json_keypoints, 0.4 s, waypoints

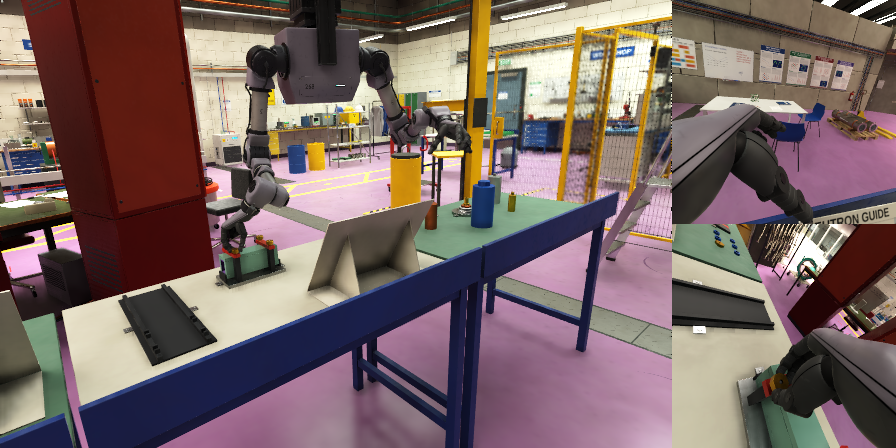R 238 -416 129, 1 0 -100, -51 -86 0, 16, tips 15 32 124, 22 65 125, 5 61 124, -12 43 56, -28 40 50. L 459 261 427, 40 -63 -66, -91 -32 -24, 96, tips 15 12 123, 26 -105 124, 5 -106 125, -16 -106 122, -40 -102 103. Base. Camera 1544 -568 569, -89 35 -28, 38 92 -4
{"right": {"points": [236.4, -415.4, 248.6, 247.1, -400.5, 128.7, 228.6, -431.3, 128.6], "thumb": [14.6, 31.8, 123.7], "index": [22.1, 64.9, 124.9], "middle": [5.0, 60.7, 124.4], "ring": [-11.8, 42.9, 56.0], "little": [-27.8, 40.4, 50.4]}, "left": {"points": [411.1, 337.2, 506.7, 406.1, 242.6, 413.0, 512.1, 280.1, 441.1], "thumb": [15.1, 12.0, 123.1], "index": [25.9, -105.5, 124.4], "middle": [5.0, -106.3, 125.3], "ring": [-16.1, -106.4, 121.7], "little": [-39.7, -102.1, 103.1]}, "base": [0.0, 0.0, 0.000]}

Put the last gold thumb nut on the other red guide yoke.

{"right": {"points": [238.9, -413.9, 248.6, 248.6, -409.0, 128.5, 229.1, -420.1, 128.6], "thumb": [14.6, 34.9, 122.7], "index": [22.1, 63.0, 123.9], "middle": [5.0, 58.7, 123.4], "ring": [-11.6, 42.1, 55.6], "little": [-27.4, 39.7, 50.9]}, "left": {"points": [411.5, 337.8, 506.7, 406.2, 243.1, 413.0, 512.4, 280.6, 441.0], "thumb": [15.0, 11.9, 123.1], "index": [25.9, -105.4, 124.4], "middle": [5.0, -106.2, 125.3], "little": [-39.7, -102.0, 103.2]}, "base": [0.0, -0.1, 0.000]}
